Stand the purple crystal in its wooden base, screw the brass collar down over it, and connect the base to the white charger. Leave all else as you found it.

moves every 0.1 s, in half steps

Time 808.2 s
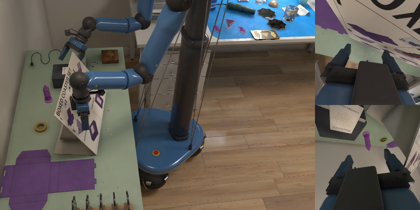C546 R396778590453568444575498434094e490755665 L431780499500600500473500596094e494746543

R500500500500500500476
R499498503501498502500
R498498505505494504500
R496496509512486509500
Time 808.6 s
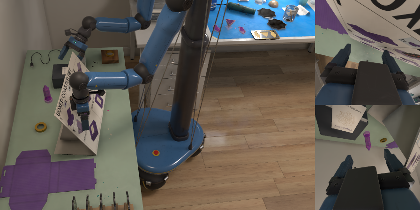C546 R395778591453569445577502436089e490755665 L431781499500600500473500596094e494746543

R492492514518478516500
R489490522522468520500
R487488527528460526500
R484486529532456530500
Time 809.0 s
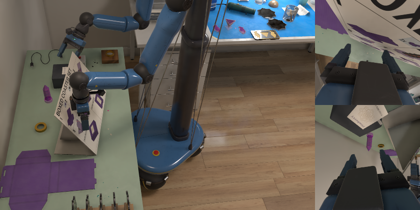C546 R393775596455571446588526461070e488754664 L431781499500600500473500596094e494746543

R482486530533452532500
R483490527533450532500
R484492520535450531500
R484498509534450529500
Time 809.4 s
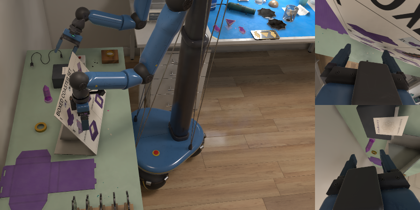C546 R389773601458574448585552506070e484754663 L431780499500600500473500596094e494746543

R485506497532448530500
R485512485531446531500
R486518474532446530500
R486522466532448530500
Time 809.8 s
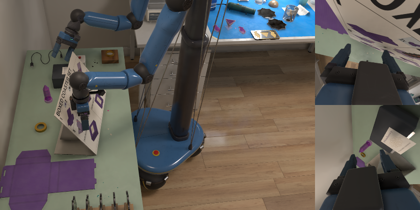C546 R386777597461577450559563551070e478753661 L431780499500600500473500596094e494746543

R486524462530446529500
R486524462530446529500
R486524462530446529500
R488524461529444528500
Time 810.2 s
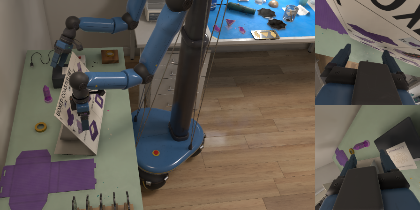C546 R382782588464580452517556581070e473751656 L431781499500600500473500596094e494746543

R486524462529444528500
R486526462527444529500
R486524462526444527500
R486524462526442527500
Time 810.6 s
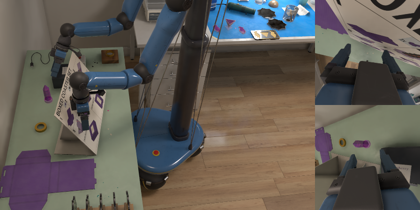C546 R379788580468583454469537588070e466747650 L431781499500600500473500596094e494746543

R486524462526442527500
R487524464525444525500
R487522464522446524500
R490518469520452521500
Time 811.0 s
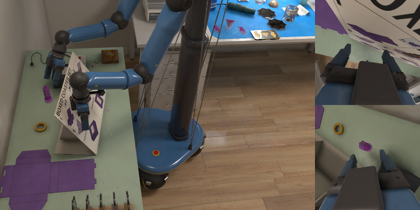C546 R376794572471585456430512570070e460743644 L431781499500600500473500596094e494746543

R491514475517460518500
R495510482511470512500
R496506488507482508500
R497504495505490504500
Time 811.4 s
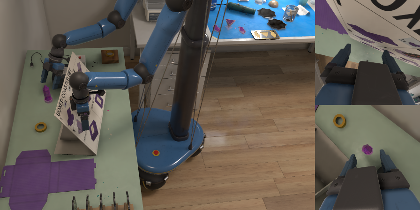C546 R375796568472586457417500555070e456740640 L431781499500600500473500596094e494746543

hold
hold
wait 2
R499504498
R497508495
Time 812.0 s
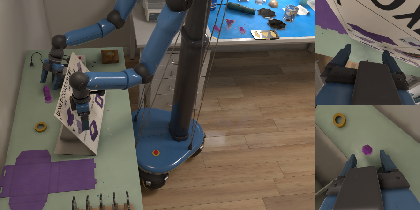C546 R375797568472586458416500555070e456739639 L431781499500600500473500596094e494746543

R494514489
R493522488498500501500
R490528485
R489532483
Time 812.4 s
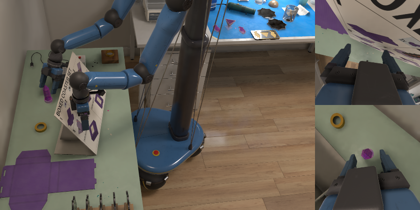C546 R373802565472586457416500555070e453736637 L431781499500600500473500596094e494746543

R488530482
R490528482
R493522488
R496514493
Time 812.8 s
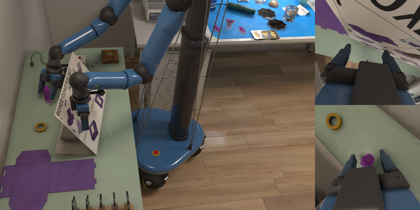C546 R371808561472586457416500555070e447730632 L431781499500600500473500596094e494746543

R497506495
R499504498
hold
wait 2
R500500500500500500460
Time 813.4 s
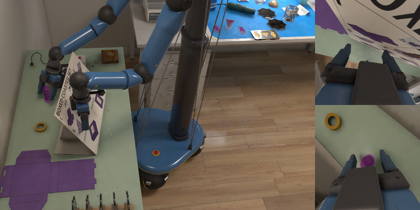C546 R370809561472586457416500555070e446728631 L431781499500600500473500596094e494746543

R500500500500500500460
R500498500500500500460
R500498500500500500460
R500500500500500500472
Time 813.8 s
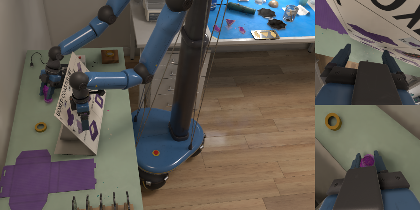C546 R370809561472586457416500555035e446728630 L431781499500600500473500596094e494746543

hold
hold
hold
hold
hold
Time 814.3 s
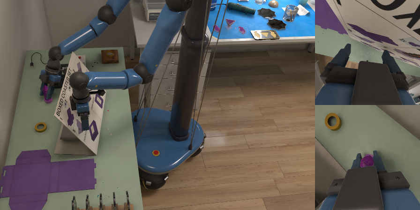C546 R370809561472586457416500555034e446728630 L431781499500600500473500596094e494746543

R500496500
R500490500
R501478502500502500500
R499464507500504500500
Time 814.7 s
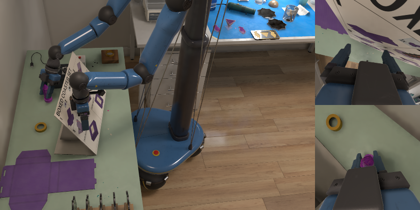C546 R370807561472586457417500555034e447730631 L431781499500600500473500596094e494746543

R499448519501510497500
R498434533503516496500
R494426551504524495500
R491420567504534495500
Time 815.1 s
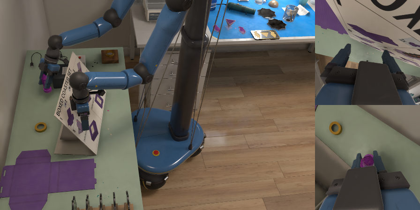C546 R369793568469587462424501565034e452736637 L431781499500600500473500596094e494746543

R495424578504540495500
R506432586504542495500
R521448589505540497500
R539464588504536498500
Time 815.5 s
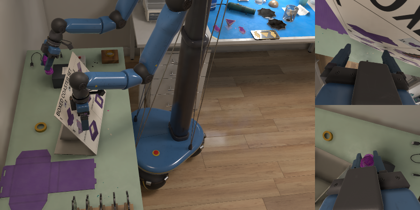C546 R371778586462589476447501585034e459742644 L431781499500600500473500596094e494746543

R558482587502532499500
R574498585502528499500
R581508586503524501500
R586514588503524501500
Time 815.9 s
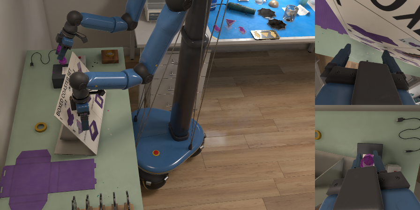C546 R386777605458589485466500594034e474751655 L431781499500600500473500596094e494746543

R588514587502524499500
R587514585500524500500
R587514585501524502500
R588514587502524504500
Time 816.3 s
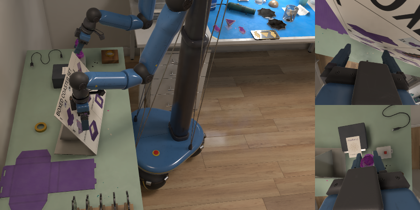C546 R405779624455589493484499599034e495755668 L431781499500600500473500596094e494746543

R588514587500524504500
R588514587499524503500
R586514583499524503500
R582514581500522504500
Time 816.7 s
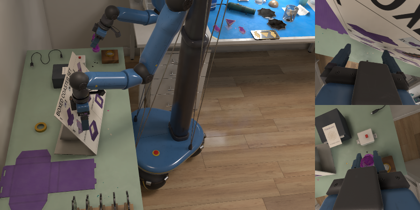C546 R425782643452588501502500600034e519752682 L431780499500600500473500596094e494746543

R573518572500520504500
R561522558500516504500
R546524543501512502500
R529524528501508502500
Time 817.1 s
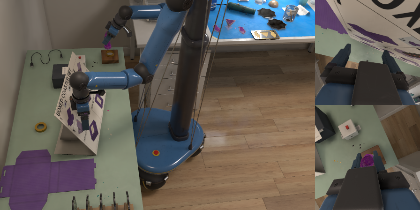C546 R438787656450586507515500599034e536743692 L432780499500600500473500596094e494746543

R515522515
R506516506
R501510502
hold
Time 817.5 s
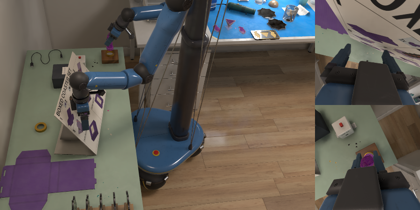C546 R440791659450586509516500599034e539741694 L431781499500600500473500596094e494746543

hold
hold
R500504500
R500508500
R498516501
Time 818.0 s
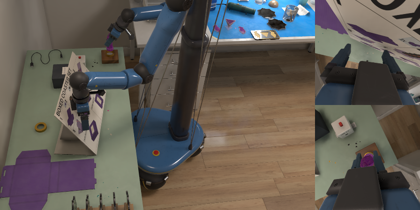C546 R440792658450586508516500599034e539741693 L431781499500600500473500596094e494746543

R498522501
R500520500498500501500
R500516500
R500514500
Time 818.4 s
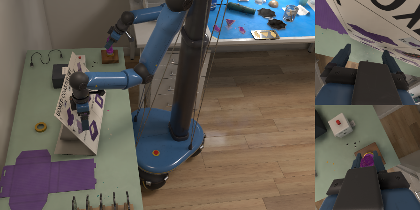C546 R440796659449586508516500599034e539741693 L431781499500600500473500596094e494746543

R500514500
R500514500
R500512500
R502512499
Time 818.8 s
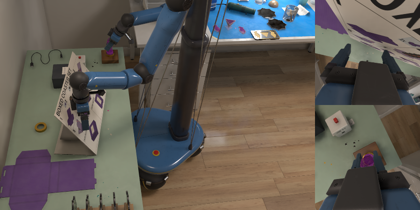C546 R440800659449586508516500599034e539742693 L431781499500600500473500596094e494746543

R502510499
R502506499
R500504500
hold
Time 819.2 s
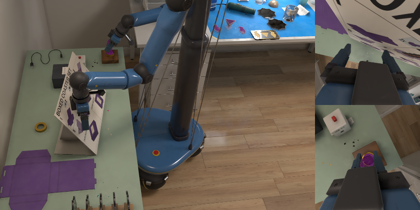C546 R440801659449586508516500599034e539742693 L431781499500600500473500596094e494746543

hold
R502500499500500500540
R502500499500500500540
R500500500500500500540
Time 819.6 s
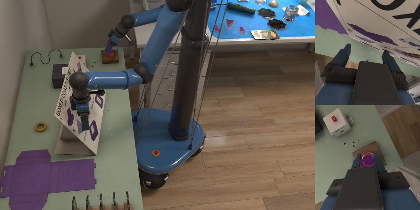C546 R440801659449586508516500599034e539742693 L431781499500600500473500596094e494746543

R500500500500500500540
R500500500500500500534
hold
hold
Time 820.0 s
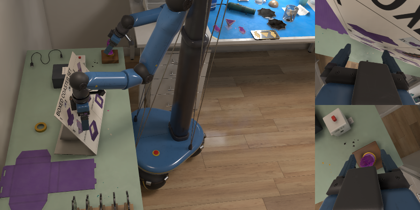C546 R440802659449586508516500599074e539742693 L432781499500600500473500596094e494746543

hold
R500498500
R502492499 L506498499499500503500
R504484498 L514498497496500505500
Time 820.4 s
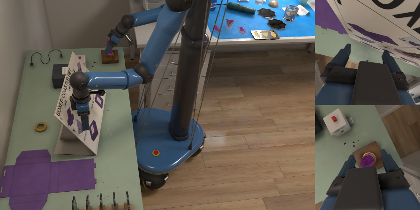C546 R440801659449586508516500599077e539742693 L432780499499600500473500596094e495746543

R506472499 L526498493493498508500
R506460499 L539498488488496511500
R501450497500498500500 L558494480484490513500
R492442493500494500500 L574490473483482511500
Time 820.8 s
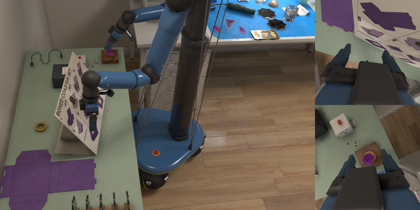C546 R441793658449586508515500599077e539741694 L441780496492599491469506595094e504750548

R474440487498488501500 L588486466482472510500
R456444478498482501500 L598482458481464508500
R432450471499476503500 L604478453481456508500
R414456467500470504500 L608476451481452508500
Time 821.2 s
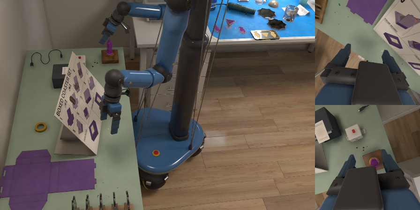C546 R431780654448585500502501600077e533746685 L462776487489596475444515582094e517754555

R405460463498466505500 L609476450481452508500
R398460459498464508500 L609474450482452510500
R397462458500462509500 L610474452482454512500
R402464453499462507500 L610474452478454514500
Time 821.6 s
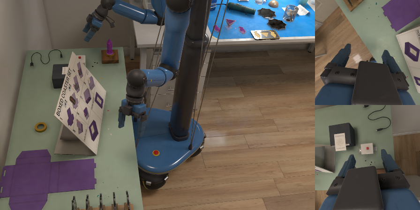C546 R409772645445582484474501597077e512754674 L486770477493591459418518554094e525755562

R407470446498462505500 L611472449479454516500
R410476439500460504500 L611472449480456518500
R415484428499458503500 L608474451478458519500
R420490420498458501500 L602476454478460519500
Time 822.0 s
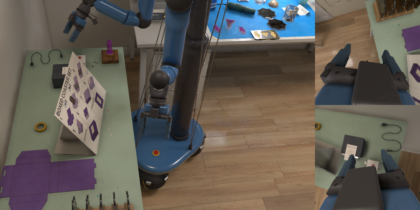C546 R389766631451581468446501584077e488755667 L511764466497582443403512522094e527755567

R425492416496456500500 L586480460482466517500
R426492415496456500500 L569482467485474515500
R426494413495456503500 L549488478488482511500
R427494412491456505500 L529492487492490507500
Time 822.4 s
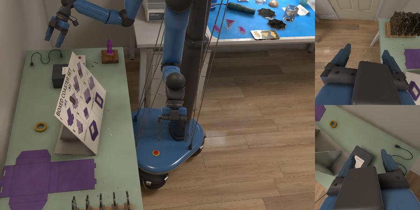C546 R372765612464579451421502561077e465748660 L526760459500575434400501501094e527755567

R429494416489458506500 L512496493
R433494423490462507500
R444496435490468507500
R458496448492474507500
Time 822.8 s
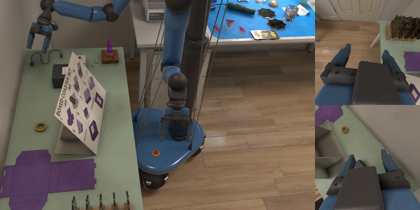C546 R357764595478574436406502535077e446737654 L528760458501574433400500499094e527755567

R472498465494484506500 L503500501
R484500479496492505500 L503500501
R495500491498496501500
hold
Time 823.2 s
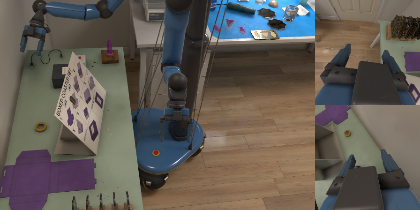C546 R353763589482571432403500526077e440732652 L528760458501574433400500499094e527755567

hold
R500502500
hold
R500500500 B500500501
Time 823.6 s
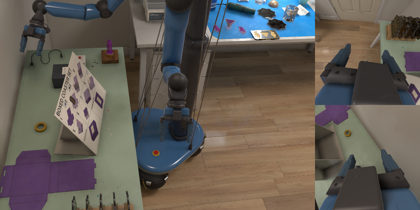C546 R353763589482571432404500526077e440732652 L528760458501574433400500499094e527755567

B502500509
B505501524
B509502540
B512503553
